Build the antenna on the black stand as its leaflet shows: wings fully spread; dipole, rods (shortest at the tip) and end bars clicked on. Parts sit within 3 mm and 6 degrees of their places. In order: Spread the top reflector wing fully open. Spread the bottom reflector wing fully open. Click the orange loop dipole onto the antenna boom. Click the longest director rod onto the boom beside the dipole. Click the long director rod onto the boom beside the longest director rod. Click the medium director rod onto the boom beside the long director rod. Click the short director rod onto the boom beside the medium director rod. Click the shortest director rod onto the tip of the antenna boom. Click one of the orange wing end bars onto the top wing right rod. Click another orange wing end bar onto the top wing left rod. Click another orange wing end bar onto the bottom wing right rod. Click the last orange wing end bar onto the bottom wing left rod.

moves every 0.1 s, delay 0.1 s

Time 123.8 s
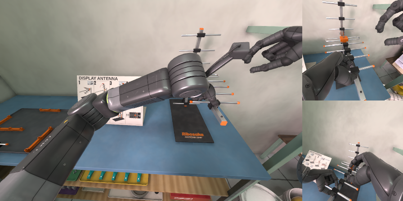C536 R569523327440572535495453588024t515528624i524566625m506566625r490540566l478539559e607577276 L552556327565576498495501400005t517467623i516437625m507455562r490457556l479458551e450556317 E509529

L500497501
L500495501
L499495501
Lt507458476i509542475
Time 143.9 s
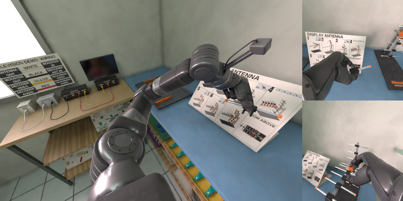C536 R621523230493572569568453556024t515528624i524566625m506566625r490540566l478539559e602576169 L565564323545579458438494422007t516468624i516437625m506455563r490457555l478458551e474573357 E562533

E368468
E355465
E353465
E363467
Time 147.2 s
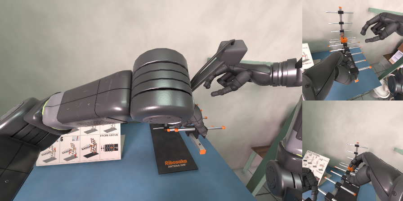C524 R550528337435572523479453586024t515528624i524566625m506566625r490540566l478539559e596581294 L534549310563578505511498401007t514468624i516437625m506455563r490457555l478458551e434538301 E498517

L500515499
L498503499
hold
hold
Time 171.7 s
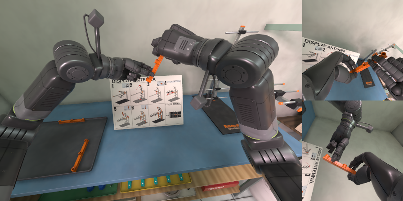C536 R509520345486530594412453502013t515533625i524561626m506561625r490540566l478539559e581578291 L498536344592538508514487402007t515464624i524442625m506441625r490457556l478458551e397563301 E509529

Rt501507497i499497498m500497498r500500499
R501499499t501514495i499494497m500495497r500500497l501501498 Lt501492498i499504499m500504499
R501498499t502517494i499492497m500493496 L501498499t500497499i500501499m500501499
R501497499t502515495r500500497l501501497 L501497499t500501500i500499500m500499500
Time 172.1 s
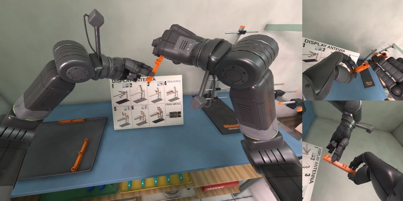C536 R509520345486530594412453501009t515535624i524559625m506559625r490540565l479539558e581578291 L498536344592538508514487402007t515464624i524442625m506441625r490457556l478458551e397563301 E509529

Rm499493497r500500497 Lt500501500i500499500
R501498498l500500498 Lt500502500i500498500m500498500
Rt501515495r500500497l500500498 Lt500502500i500497500m500498500
L498498498t500506500i500494500m500495500r500501501l500501501
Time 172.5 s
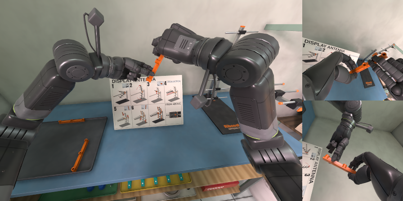C536 R509520345486530594412453502009t515536624i524559625m506559624r490540561l479540555e581578291 L498535344592538508514487402011t515466624i524440625m506439626r490457556l478458551e397563301 E509529

Rr500501497l500501498 L488494497t500507500m500494500r500501502
L476490497500500501500t500502500i500499500m500498500r500502506l501502505
Rr500501498l500501498 L463491497499500503500t501505500i500495500m500495500r500501504l501501503
R502498499501500499500 L454495497499500504500t501506500i500494500m500495500l501501506
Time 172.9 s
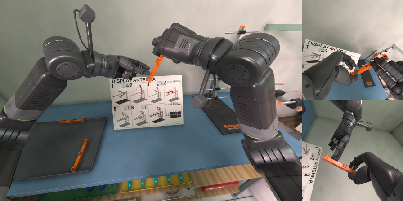C536 R509520345486530594412453501008t515536624i524559625m506559625r490541558l479541553e581578291 L492533343592539508514487402022t514472624i524435625m507434626r490459558l478460553e393562298 E509529

R513497498503500497500 L450502498499501507500r500500502
R526495498505500494500r499501499 L452509500499502509500l500501504
R539494498507500491500 L453511501499502510500r500500502l500500502
R547493497508500490500 L453512500499502510500r500500502
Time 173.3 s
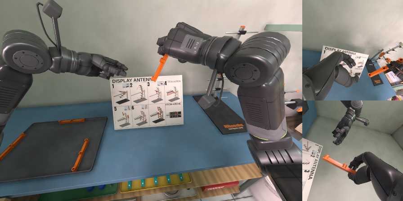C536 R514519345487527596410457500008t515536624i524559625m506559625r490542557l478541552e587577290 L471535343588547506514487402033t515478624i524429625m507429626r490459562l479461559e381562287 E509529

R550492497508500489500 L452511500499502510500r500500502e478495468
R549492497508500489500 L452511500499502510500r500500502e482494471
R549491498508500489500 L451511500499502510500
R549492498507500490500e525498480 L452513500498502510500r500500501
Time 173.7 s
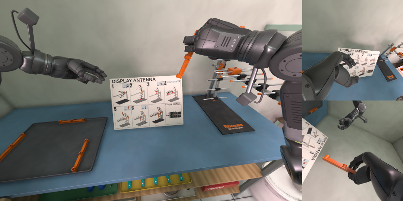C536 R535516345491516598404473495008t515536624i524559625m506559625r490542556l478541552e602575281 L449541344580560503513487402034t515478624i524429625m507429626r490459565l478461560e372560274 E509529

R549492498507500491500 L452512501498501510500
R549493498506500491500 L452512501499501510500
R550492498506500491500 L452512500499502510500
R548492497506500491500 L452513501499502510500
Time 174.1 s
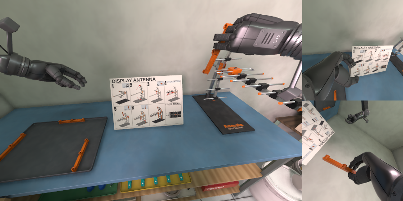C536 R556512344492507599401488493008t515536624i524559625m506559625r490542556l478541552e613574271 L427547345571571500513487402034t515478624i524429625m507429626r490459566l478461560e367559264 E509529

R539493498505501493500 L454515503499502511500
R527495499504501496500 L457518506499502511500
R515497499502500498500 L458524510499501512500
L460527513498502512500
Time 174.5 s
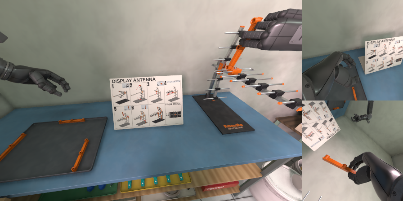C536 R573509344493500600400499493008t515536624i524559625m506559625r490542556l478541552e618573266 L406555346559581496511487401034t515478624i524429625m507429626r490459566l478461560e366558261 E509529

L465530516498502513500
R501499499 L470533519499502513500
L475535521499502513500
L478536523499502513500
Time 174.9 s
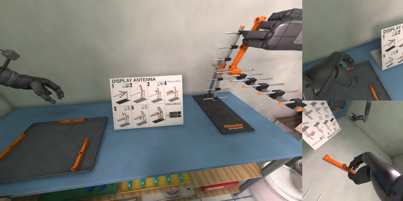C536 R574509344492500600400500492008t515536624i524559625m506559625r490542556l478541552e618573266 L389569353543590492511487401034t515478624i524429625m507429626r490459566l478461560e367560265 E509529

L479538524499502514500
L480538524499502513500e509506517
L482540523499502513500
L483539521499501512500
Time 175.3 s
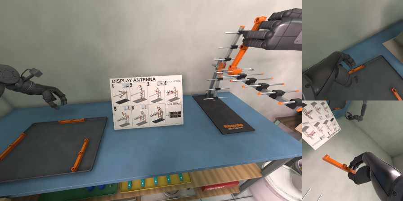C536 R574509344493500600400500493008t515536624i524559625m506559625r490542556l478541552e618573265 L378586364525596489510486401034t515478624i524429625m507429626r490459566l478461560e371564272 E509529

L486543519499501510500
L490543515500501508500
L495537509501501505500
L499527503501500503500
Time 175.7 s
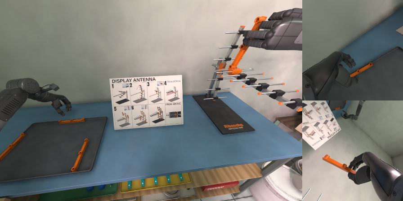C536 R574509344493500600400500493008t515536624i524559625m506559625r490542556l478541552e618573265 L371605372510598486510485402034t515478624i524429625m507429626r490459566l478461560e376569279 E509529

L500512500
L501503499
hold
L501498499
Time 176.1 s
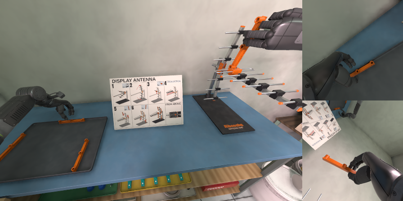C536 R574509343493500600400500493008t515536624i524559625m506559625r490542556l478541552e618573265 L370613373508599487510486401034t515478624i524429625m507429626r490459566l478461560e376571279 E509529

hold
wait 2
R500499499 L501497498
hold
hold
